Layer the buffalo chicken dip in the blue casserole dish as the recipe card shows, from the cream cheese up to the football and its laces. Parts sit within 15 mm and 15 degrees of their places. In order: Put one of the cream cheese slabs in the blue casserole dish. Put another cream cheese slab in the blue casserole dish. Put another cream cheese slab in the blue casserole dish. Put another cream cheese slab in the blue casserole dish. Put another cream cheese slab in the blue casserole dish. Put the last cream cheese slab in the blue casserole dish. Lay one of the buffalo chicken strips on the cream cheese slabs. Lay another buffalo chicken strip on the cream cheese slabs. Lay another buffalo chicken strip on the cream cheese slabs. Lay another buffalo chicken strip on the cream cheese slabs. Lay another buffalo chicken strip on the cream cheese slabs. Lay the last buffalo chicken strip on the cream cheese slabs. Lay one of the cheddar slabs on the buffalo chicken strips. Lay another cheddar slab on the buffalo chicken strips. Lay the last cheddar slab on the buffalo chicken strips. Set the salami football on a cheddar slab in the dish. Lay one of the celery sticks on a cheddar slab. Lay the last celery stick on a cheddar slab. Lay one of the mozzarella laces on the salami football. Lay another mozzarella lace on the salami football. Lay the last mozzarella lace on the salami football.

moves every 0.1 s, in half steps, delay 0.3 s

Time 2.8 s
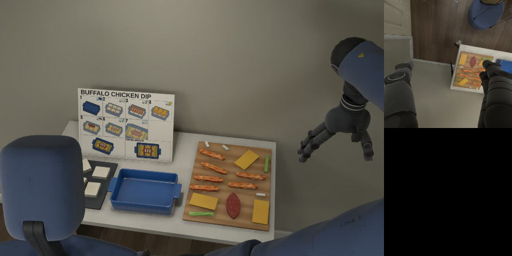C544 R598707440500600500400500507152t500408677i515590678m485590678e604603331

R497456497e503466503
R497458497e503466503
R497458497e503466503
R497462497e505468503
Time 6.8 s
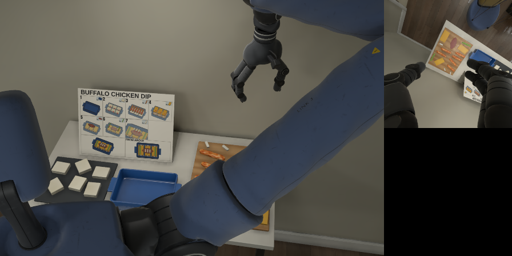C544 R548687488500600500404500473092t500437677i515552678m485552678e590579387

Rt500507500i500492500m500492500
Rt500504500i500499500m500499500
Rt500510499i500495499m500495499
Rt500502500i500503500m500503500
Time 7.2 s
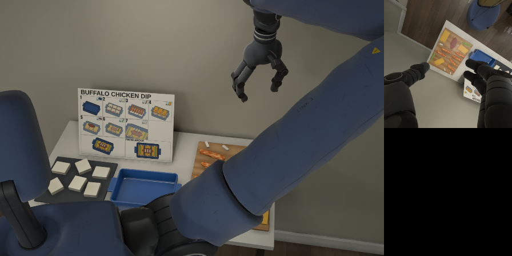C544 R548687488500600500404500473082t500444677i515549678m485549678e590579387

hold
hold
hold
hold
hold
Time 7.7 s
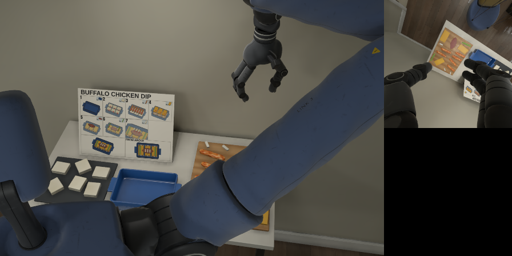C544 R548687488500600500404500473075t500451677i515548678m485548678e590579387

hold
R497494493
R496494493
hold
R497496495
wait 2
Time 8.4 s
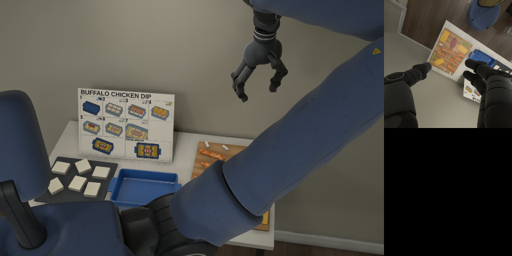C544 R547687487500600500404500473076t500450677i515548678m485548678e590579387

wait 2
R499498496
R501500496500502502500
R501500494
R501502494501504502500
R501502494501504504500
R501504494501504504500
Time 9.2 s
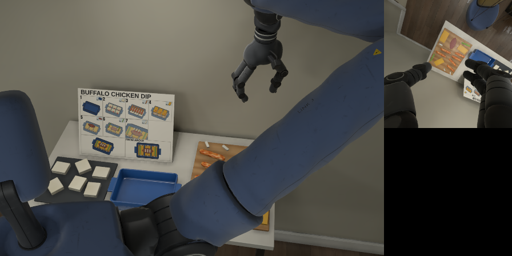C544 R548687487499600500404499474076t500450677i515548678m485548678e590580387

R503504495501504504500
R504506493499506506500
R502508492499506506500
R502510492501506506500
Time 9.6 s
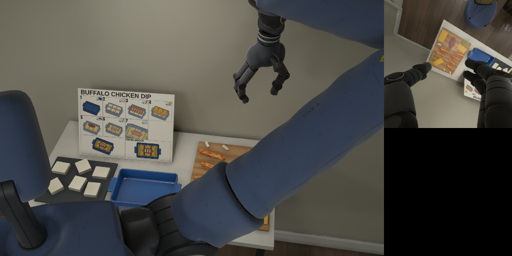C544 R549689487497600501403497476076t500450677i515548678m485548678e593583385

R502510492500506508500
R502512490500508508500
R502514492500508508500
R499516494500508510500
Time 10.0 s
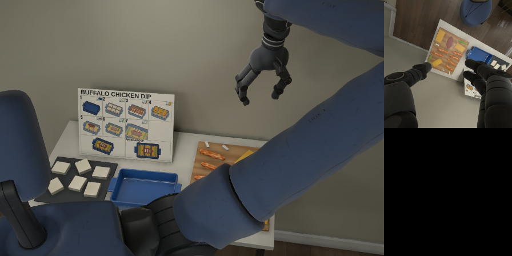C544 R550691486491600500402492481076t500450677i515548678m485548678e597587384

R499518494499508512500e533552497
R497518493499508512500e531552497
R496520493498508510500e529550499
R491522494497508512500e529554500
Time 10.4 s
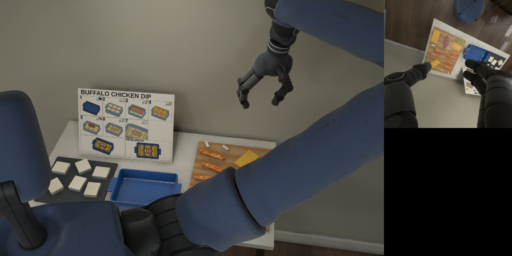C544 R550695485484599501402484487076t500450677i515548678m485548678e603595382

R489522495497508512500e529554499
R489524495497508512500e529558500
R484524496497508514500e528562502
R480526497496508516500e526564504
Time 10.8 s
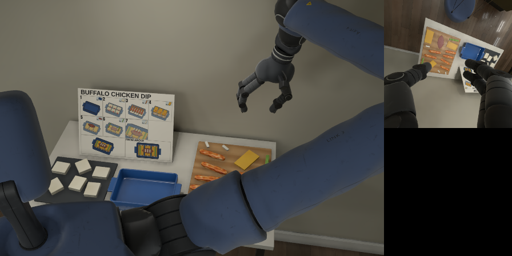C544 R549701484475597500403475494076t500450677i515548678m485548678e610606380

R478526499497506514500e525564506
R473528500497506514500e522566509
R469528501494506515500e519568515
R465526502494506515500e517570516
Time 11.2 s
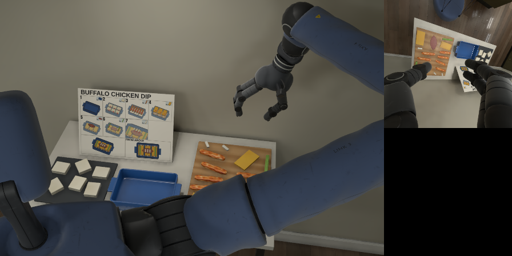C544 R546707484464593500407464500076t500450677i515548678m485548678e616618381

R460526503494504515500e516574518
R456524504494504515500e511570523
R452524505494504515500e509568523
R446522504494502517500e507570524
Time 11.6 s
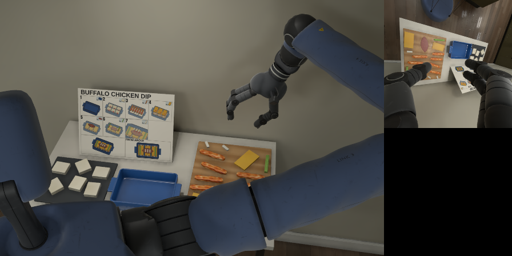C544 R539713485454589498411454506076t500450677i515548678m485548678e620633383

R443520505492502515500e501568533
R442526509493502513500e498566536
R442532513491502512500e497564540
R439534515491502512500e490562543
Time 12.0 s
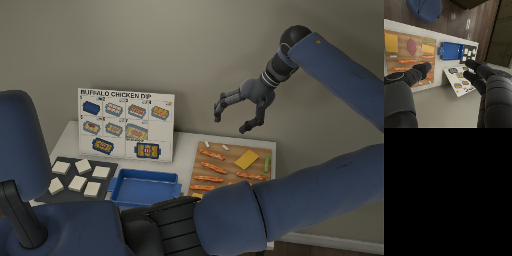C544 R530719486445583496417445510076t500450677i515548678m485548678e622649389

R437536514491502510500e488562542
R435538516491504510500
R430540517490502508500e480554551
R427540516490502506500e475550554
